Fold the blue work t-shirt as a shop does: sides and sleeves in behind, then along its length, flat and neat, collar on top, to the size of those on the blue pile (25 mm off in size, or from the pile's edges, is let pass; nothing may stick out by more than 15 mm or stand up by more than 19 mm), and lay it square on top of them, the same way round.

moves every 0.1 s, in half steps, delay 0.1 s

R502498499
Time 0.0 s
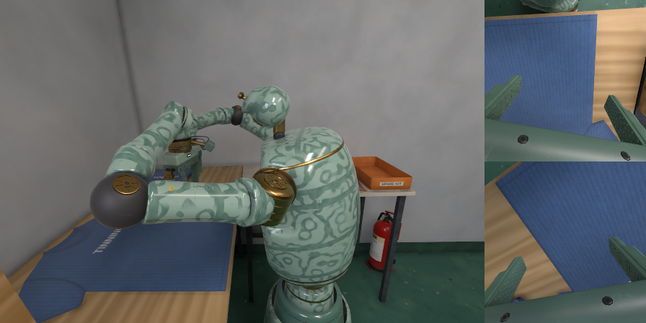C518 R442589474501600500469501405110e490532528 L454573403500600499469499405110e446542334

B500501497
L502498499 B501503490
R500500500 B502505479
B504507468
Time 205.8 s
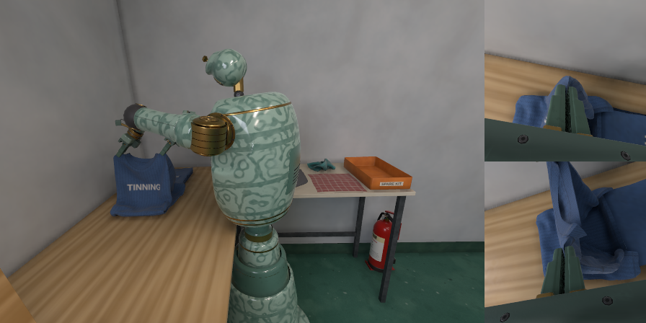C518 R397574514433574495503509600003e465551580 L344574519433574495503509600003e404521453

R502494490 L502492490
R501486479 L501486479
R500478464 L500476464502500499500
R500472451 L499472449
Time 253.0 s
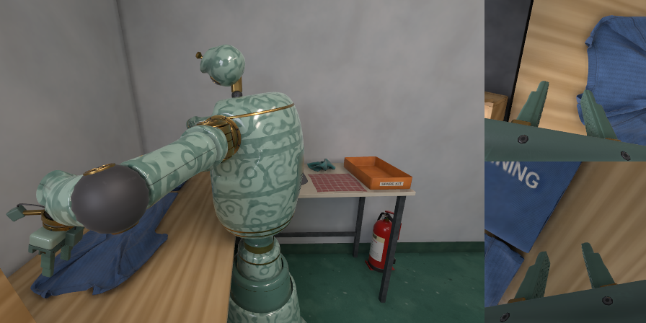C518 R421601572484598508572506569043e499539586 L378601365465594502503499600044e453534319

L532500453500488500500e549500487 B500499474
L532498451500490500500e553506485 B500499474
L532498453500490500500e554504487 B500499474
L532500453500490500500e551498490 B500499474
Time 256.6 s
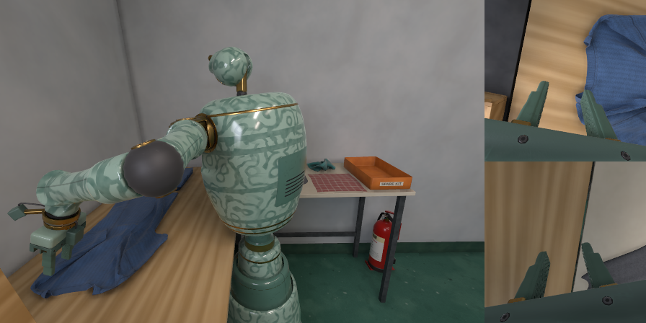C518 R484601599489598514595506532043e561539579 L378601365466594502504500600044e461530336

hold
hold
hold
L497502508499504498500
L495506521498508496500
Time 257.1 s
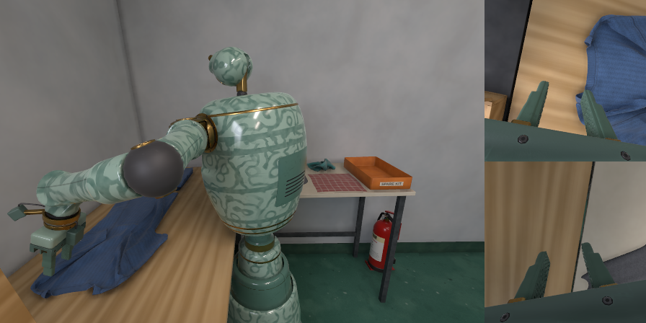C518 R484601599489598514595506532043e561539579 L378601365466594501503500600044e461530336

L489512537496516496500
L486518549495522494500
L486522563493528490500
L487524573492532488497
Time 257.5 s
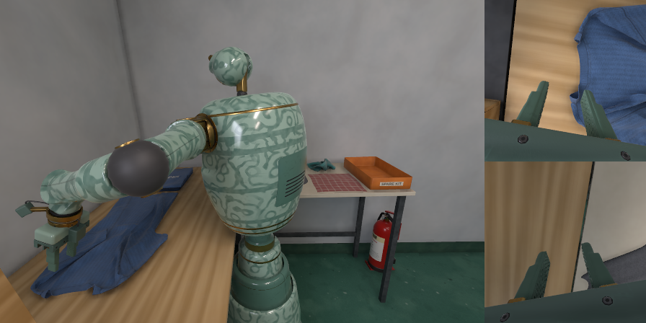C518 R484601599489598514595506532043e561539579 L376604372469595502513502599044e453529336

L489524577490534489500e412506517
L491524576490534489500
L494524574492536488500
L498522572492536488500
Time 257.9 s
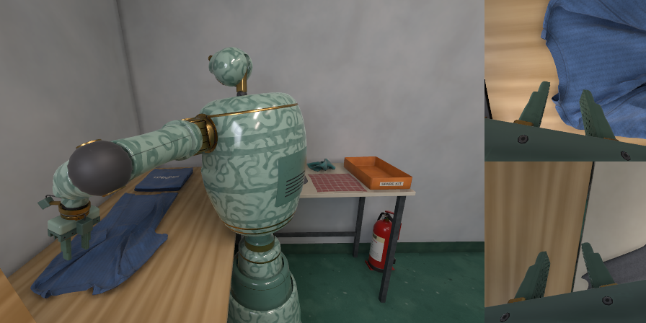C518 R484601599489598514595506532043e561539579 L374609388477597502537507593041e436529339

L500522572492536488500
L502520572493534490500
L507520572496536491500
L509518573496536493500
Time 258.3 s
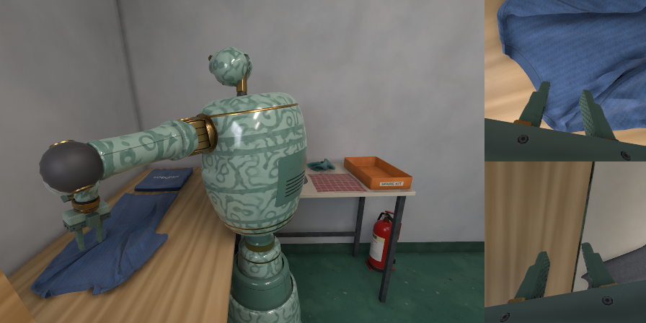C518 R484601599489598514595506532043e561539579 L374614403486599501559508580041e419531346

L515516575498536492500
L520516577498536492500
L527516573498538492500
L533516571496538493500
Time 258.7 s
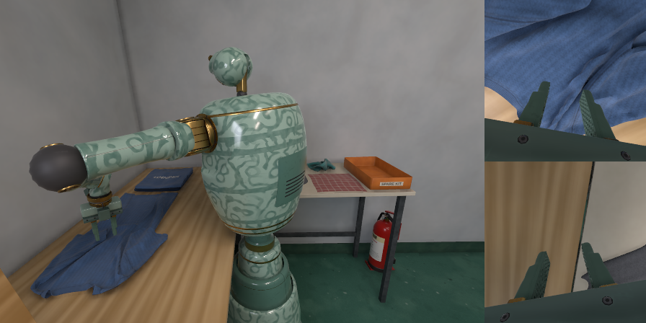C518 R484601599489598514595506532043e561539579 L377618418492600501579506561041e406534355

L535516563497538495500
L539516557499536494500
L544518543498536492500
L546520531498538492500e475508535
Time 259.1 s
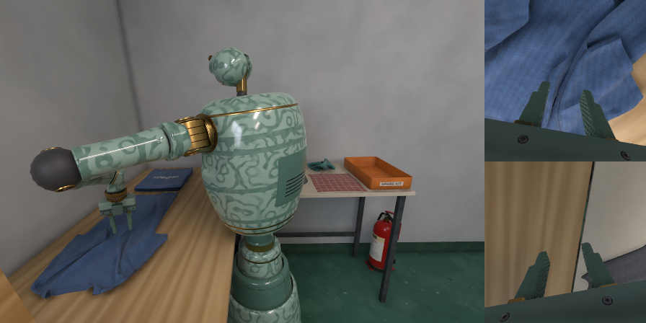C518 R484601599489598514595506532043e561539579 L384621432497600501593503538041e397538364

L559524520498538496500
L574524515500538500500
L592528510500536500500
L595532507500536500500
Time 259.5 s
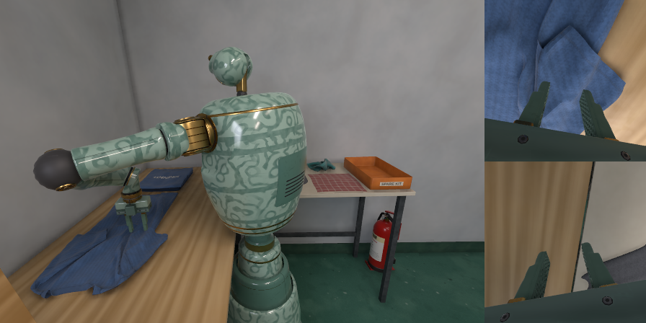C518 R484601599489598514595506532043e561539579 L397626437500600500599500511041e393540370

L582536504500530500500
L561536501502520499500
L538534499501510497500
L521528498
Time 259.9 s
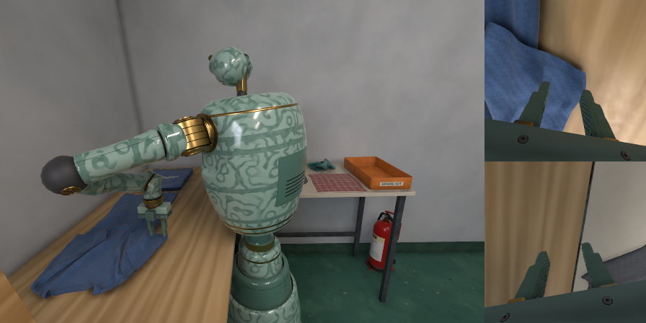C518 R484601599489598513595506532043e561539579 L414633438499600500599501490041e390546376

L509516500500500500500
hold
hold
hold
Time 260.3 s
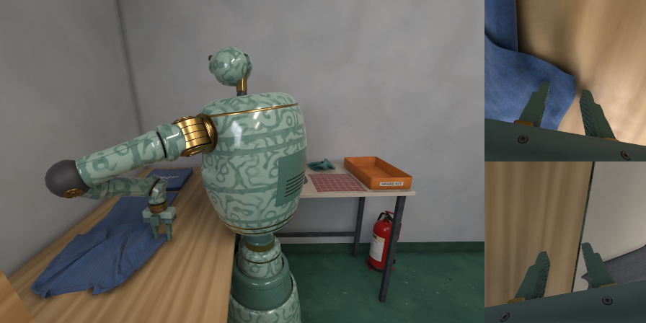C518 R484601599489598514595506532043e561539579 L417637438500600500599500488041e390548378

L499504498
L497508499
L499508498
hold
hold
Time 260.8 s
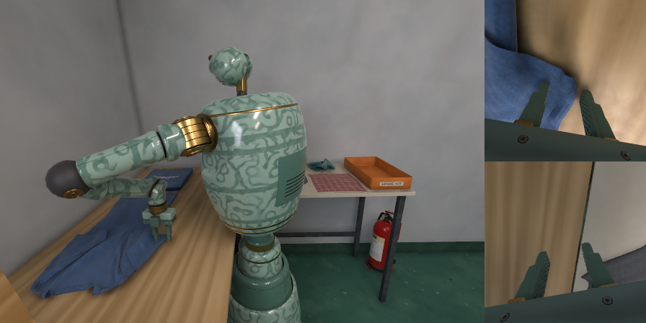C518 R484601599489598514595506532043e561539579 L416638438500600500599500488041e390549378

L500500500500500500492
hold
hold
L499502498
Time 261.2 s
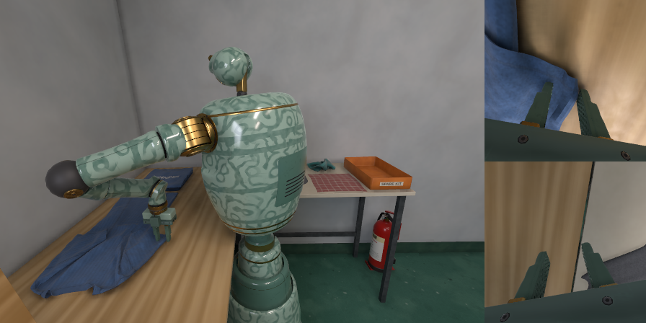C518 R484601599489598514595506532043e561539579 L416638438500600500599500488033e390549378

L499502498500500500491
hold
L500500500500500500494
hold
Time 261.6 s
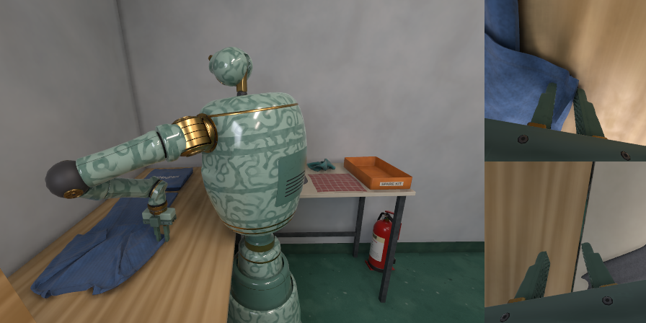C518 R484601599489598514595506532043e561539579 L416638437500600500599500488024e390549378

hold
L500502500499500498492
hold
L497500499
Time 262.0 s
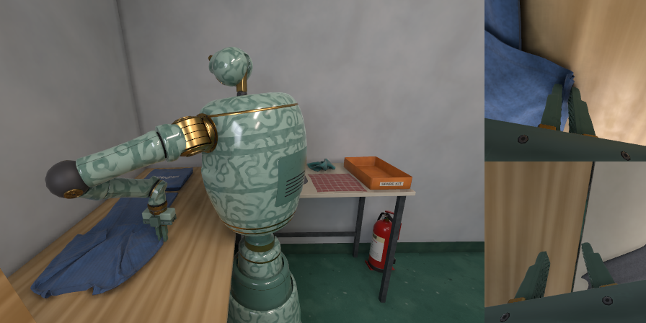C518 R484601599489598514595506532043e561539579 L416638438500600500599500488010e390549378

hold
L499502498500500500495
L500502500500500500495
hold
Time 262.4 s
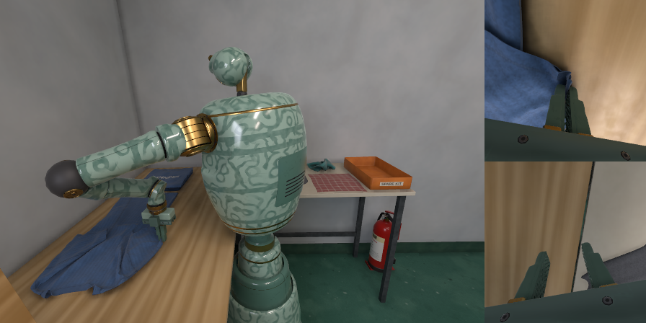C518 R484601599489598514595506532043e561539579 L416638437500600500599500488004e390549378

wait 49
L497500499
hold
hold
L500502500
